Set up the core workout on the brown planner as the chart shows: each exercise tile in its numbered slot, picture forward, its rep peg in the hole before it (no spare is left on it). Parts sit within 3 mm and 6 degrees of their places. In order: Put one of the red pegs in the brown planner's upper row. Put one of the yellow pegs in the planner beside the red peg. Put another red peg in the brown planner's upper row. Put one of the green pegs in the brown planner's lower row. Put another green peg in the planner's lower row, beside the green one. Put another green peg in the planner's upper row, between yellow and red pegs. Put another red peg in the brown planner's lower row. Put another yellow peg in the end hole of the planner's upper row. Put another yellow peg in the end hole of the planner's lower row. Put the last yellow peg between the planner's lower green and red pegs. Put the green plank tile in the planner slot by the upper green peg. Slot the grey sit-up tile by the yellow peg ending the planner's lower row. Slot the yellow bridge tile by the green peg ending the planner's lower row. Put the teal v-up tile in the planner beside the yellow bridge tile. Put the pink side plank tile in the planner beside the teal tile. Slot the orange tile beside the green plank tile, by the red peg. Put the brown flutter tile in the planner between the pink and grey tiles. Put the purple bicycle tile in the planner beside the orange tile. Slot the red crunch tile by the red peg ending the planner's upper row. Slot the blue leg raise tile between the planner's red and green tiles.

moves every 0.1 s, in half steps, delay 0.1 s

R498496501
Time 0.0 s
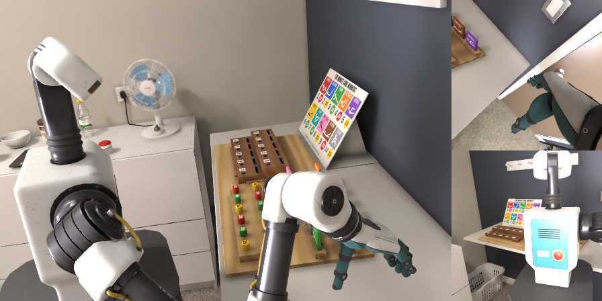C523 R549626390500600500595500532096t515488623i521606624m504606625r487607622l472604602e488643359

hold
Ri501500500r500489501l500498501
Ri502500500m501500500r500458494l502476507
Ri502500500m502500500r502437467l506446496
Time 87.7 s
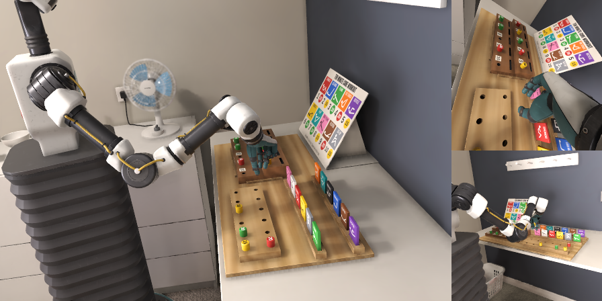C523 R511637526501600500544500590031t515524624i523570626m507570625r490540565l478539559e427613497

R470496384
R470496384
R471496382
R470498384
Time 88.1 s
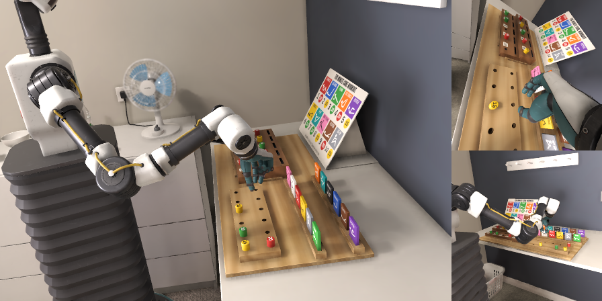C523 R505637502501600500544500590031t515524624i523570626m507570625r490540566l478539560e419605473

R470498384
R470500384499500502500
R470508384
R473520390
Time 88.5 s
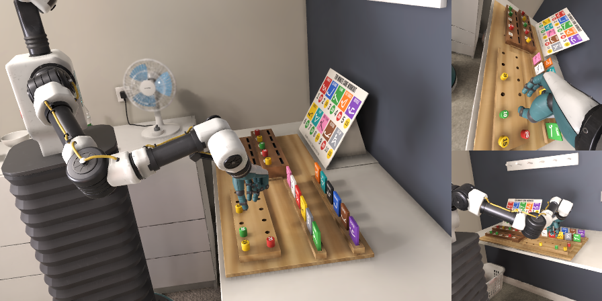C523 R499637478501600500544500590031t515524624i523570626m507570625r490540566l478539560e411591457

R478534417
R485540450
R491536481
R497524497
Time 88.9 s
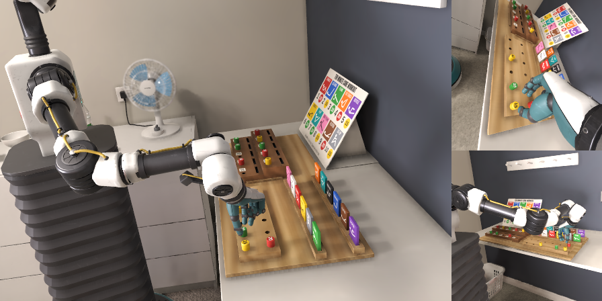C523 R495643460500600500544500590031t515524624i523570626m507570625r490540566l478539560e410586454

R499512504
R497504503
hold
R498496501
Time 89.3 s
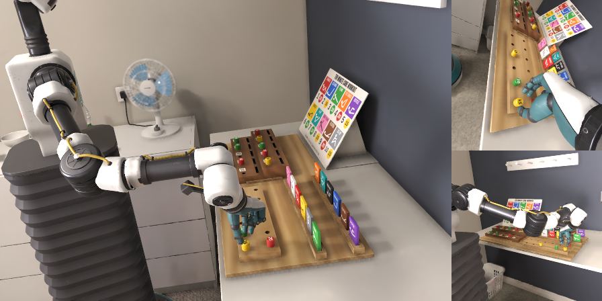C523 R495647459500600500544500590031t515524624i523570626m507570625r490540566l478539560e410589455

hold
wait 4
R497496503
hold
R497496503
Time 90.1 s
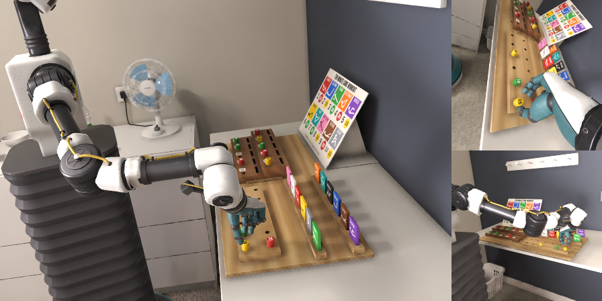C523 R495647459500600500544500590031t515524624i523570626m507570625r490540566l478539560e410589455

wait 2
R497512503500502500500
R495528503t500504500i500494500m500495500
R495532505
R497522503t500504500i500494500m500495500
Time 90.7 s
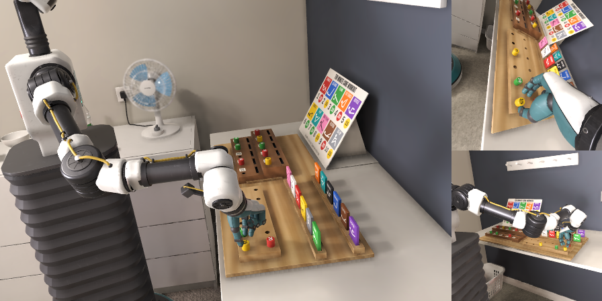C523 R495650459500600500545500590029t515525624i523569626m507569625r490540566l478539560e410591456

R499510504t500504500i500494500m500495500
Ri500494500m500495500
Rt500503500i500494500m500495500
Rt500499500i500498499m500499500
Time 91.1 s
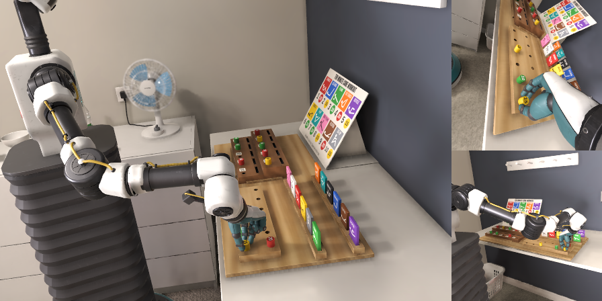C523 R495654460500600500545500590017t515530624i524561626m507562625r490540566l478539560e411593458

Rt500505499i500498499m499499499r500500499
R496492501t501510497i499497498m499497498r500500497l501500498
R498474501t501513496i499495498m499496498
R498450501t501511497m500495498r500500497l501500497
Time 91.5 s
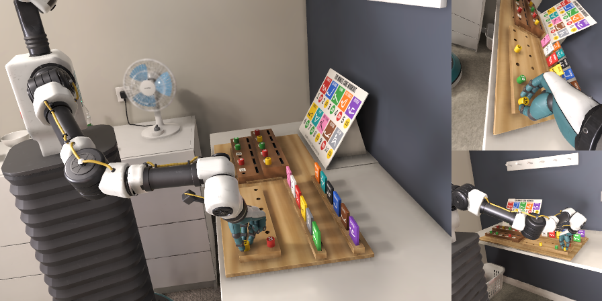C523 R495654460500600500545500590015t515530624i524559625m506561625r490540565l478539559e411592457

R498428508i499494498r500500497
R496422520l501500498
R498442558r500500497l500500498
R500472596l500500498
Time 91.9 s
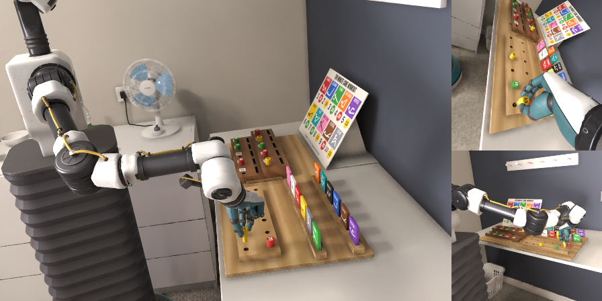C523 R495642461500600500545500590014t515531624i524559625m506561625r490540562l479540556e409585452

R501490621501500498500
R500494625r500501497l500501498
R501496623
R503496623
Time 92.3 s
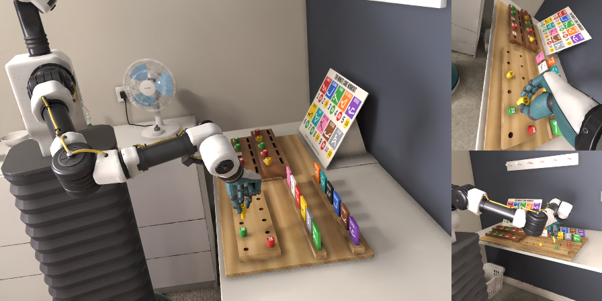C523 R495639482501600499545501590014t515531624i524559625m506561625r490540559l479540554e407588453

R503496623r500501499l500501498
R502496625
R501498623
R501498623r500501499
